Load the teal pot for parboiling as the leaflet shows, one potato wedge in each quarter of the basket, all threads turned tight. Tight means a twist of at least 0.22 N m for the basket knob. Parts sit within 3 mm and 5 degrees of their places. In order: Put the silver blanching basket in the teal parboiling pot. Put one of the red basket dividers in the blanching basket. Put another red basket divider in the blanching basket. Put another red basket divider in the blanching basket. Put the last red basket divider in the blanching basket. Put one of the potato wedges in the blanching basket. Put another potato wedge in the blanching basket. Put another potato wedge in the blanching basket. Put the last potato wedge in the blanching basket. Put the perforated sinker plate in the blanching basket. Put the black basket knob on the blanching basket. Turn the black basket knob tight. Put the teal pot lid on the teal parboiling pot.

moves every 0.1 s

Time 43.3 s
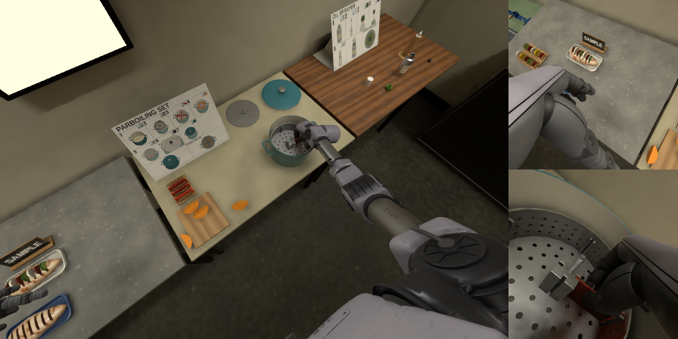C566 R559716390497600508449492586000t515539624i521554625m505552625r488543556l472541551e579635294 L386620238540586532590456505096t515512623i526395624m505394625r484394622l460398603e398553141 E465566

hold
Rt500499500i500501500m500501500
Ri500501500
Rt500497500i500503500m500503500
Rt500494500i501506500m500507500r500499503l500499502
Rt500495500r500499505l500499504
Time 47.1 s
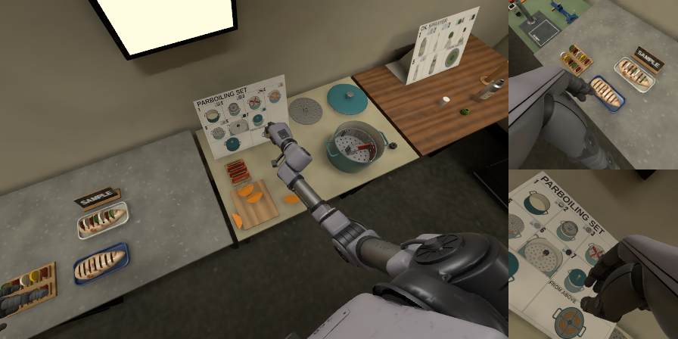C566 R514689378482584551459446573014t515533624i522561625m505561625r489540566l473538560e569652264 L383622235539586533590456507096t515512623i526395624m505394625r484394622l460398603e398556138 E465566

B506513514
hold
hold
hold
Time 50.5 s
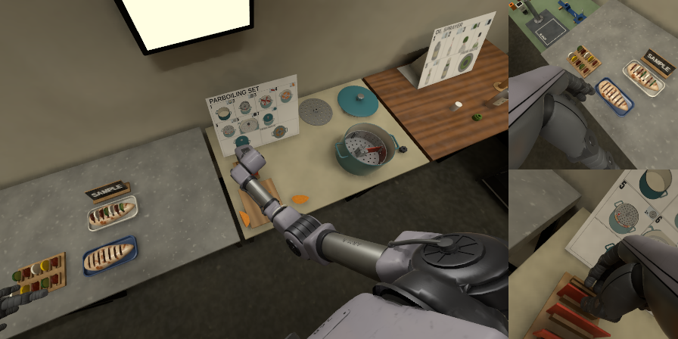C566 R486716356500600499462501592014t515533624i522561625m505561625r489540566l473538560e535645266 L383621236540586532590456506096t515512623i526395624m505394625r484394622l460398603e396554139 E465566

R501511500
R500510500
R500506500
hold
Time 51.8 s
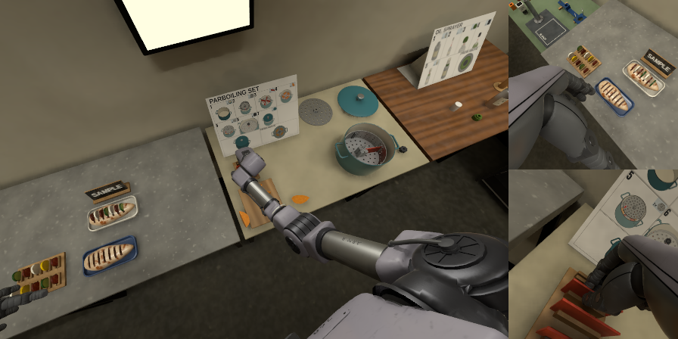C566 R486719356500600500462500592000t515538625i521554626m505554626r489540566l473538560e534644268 L383621236540586532590456506096t515512623i526395624m505394625r484394622l460398603e396554139 E465566

Rt501508497i500497498m500498498r500500499l500500499
Rt502513495i500495498m500495497r500500497l500500497
Rt502514495i499493498m500494497
Ri499493497r500500497l500500498
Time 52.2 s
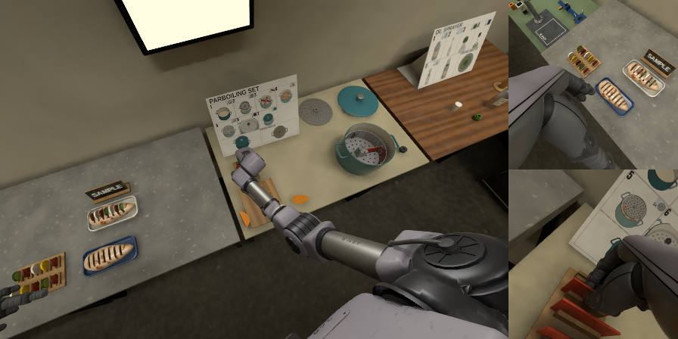C566 R486720356500600500462500592000t515540624i521554625m505554625r489541563l473538557e534644268 L383621236540586532590456506096t515512623i526395624m505394625r484394622l460398603e396554139 E465566

Rm500493497r500500497l500500498
Rl500500498
Rr500500497l500500498
hold
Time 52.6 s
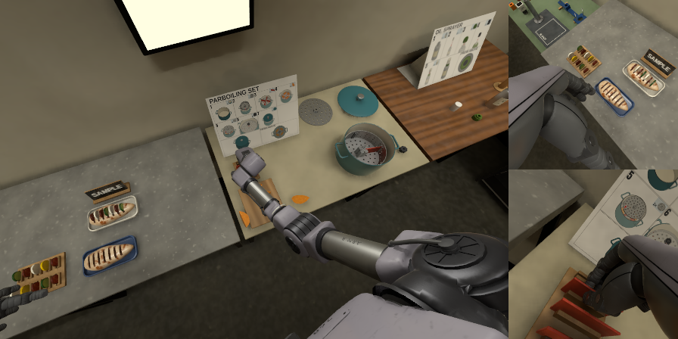C566 R486720356500600500462500592000t515540624i521554625m505554625r489541559l473538554e534644268 L383621236540586532590456506096t515512623i526395624m505394625r484394622l460398603e396554139 E465566

R500498500r500501497l500501498
R500489500
R500478500
R500467500r500501498l500501498
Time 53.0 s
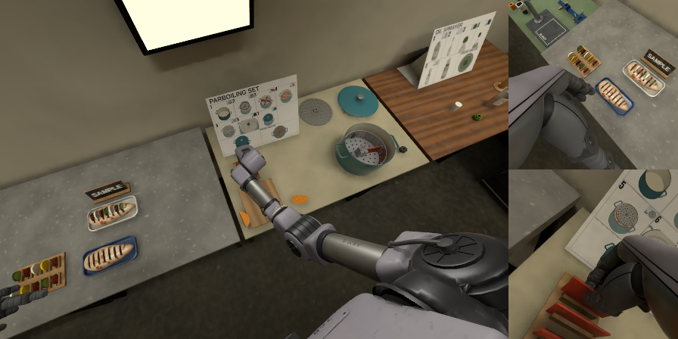C566 R486713356500600500462500592000t515540624i521554625m505553625r488542557l473539553e535645266 L383621236540586532590456506096t515512623i526395624m505394625r484394622l460398603e396554139 E465566

R504460500501501501500
R519461500506506503500
R536465500511512506500
R550472499515516509500
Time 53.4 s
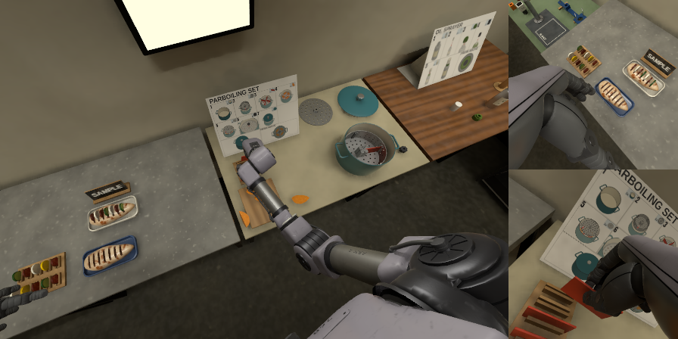C566 R497696356494599512474487596000t515540624i521554625m505553625r488542556l472540551e541649257 L383621236540586532590456506096t515512623i526395624m505394625r484394622l460398603e396554139 E465566

R557475500517519511500
R558479500516519510500
R559481501516520509500
R560485502514521508500
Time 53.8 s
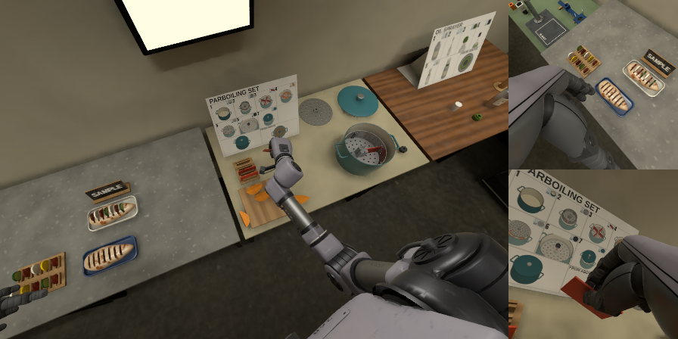C566 R522687357487592538505463593000t515540624i521554625m505553625r488542556l472540551e562653245 L383621236540586532590456506096t515512623i526395624m505394625r484394622l460398603e396554139 E465566

R560488502511521508500
R561491503508521506500
R563494503506521505500
R563497504504522504500
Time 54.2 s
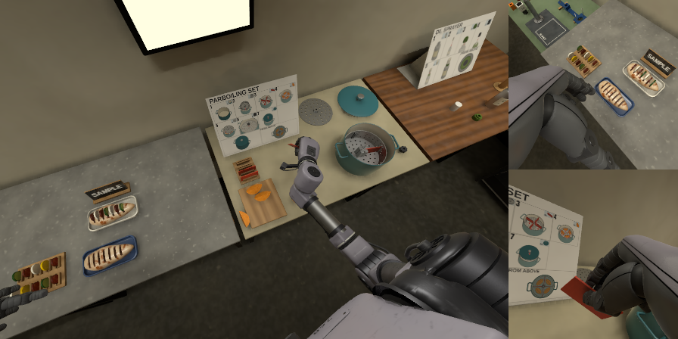C566 R548683359493586550536455582000t515540624i521554625m505553625r488542556l472540551e582651244 L383621236540586532590456506096t515512623i526395624m505394625r484394622l460398603e396554139 E465566

R563500504502522503500
R563501504500522503500
R562501504499521503500
R562500505497521503500
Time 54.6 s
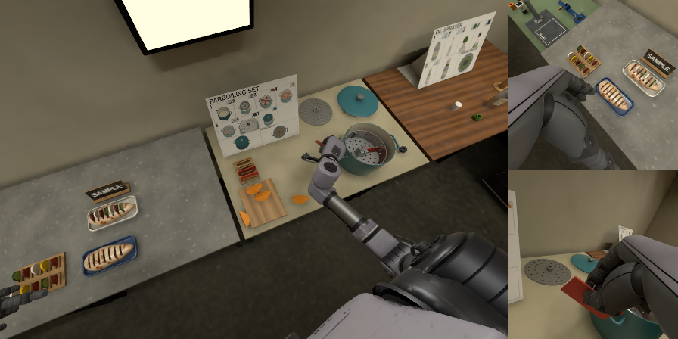C566 R575683360504586551562458567000t515540624i521554625m505553625r488542556l472540551e598645248 L383621236540586532590456506096t515512623i526395624m505394625r484394622l460398603e396554139 E465566

R564500506495522503500
R564500506492523504500
R564501506489523506500
R562500506486522507500
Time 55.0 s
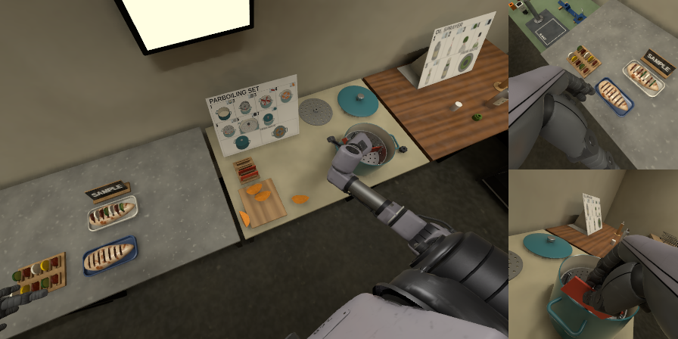C566 R602683362510592537583472547000t515540624i521554625m505553625r488542556l472540551e613635259 L383621236540586532590456506096t515512623i526395624m505394625r484394622l460398603e396554139 E465566

R562500507483521508500
R561501507481520509500
R557502507481519509500
R548510506484517507500
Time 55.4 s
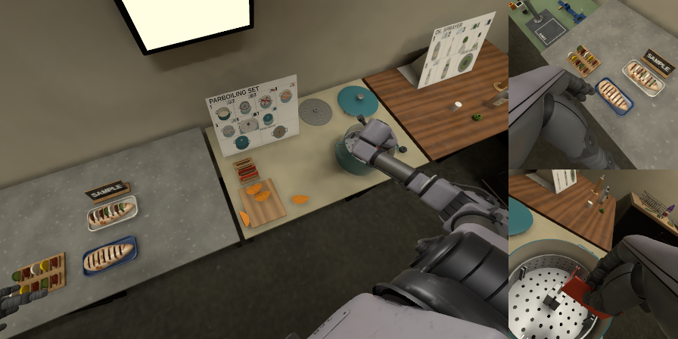C566 R627685364504600509596494526000t515540624i521554625m505553625r488542556l472540551e625618275 L383621236540586532590456506096t515512623i526395624m505394625r484394622l460398603e396554139 E465566

R537519505488513505500
R520530501493507503500
R507534500
R500532499
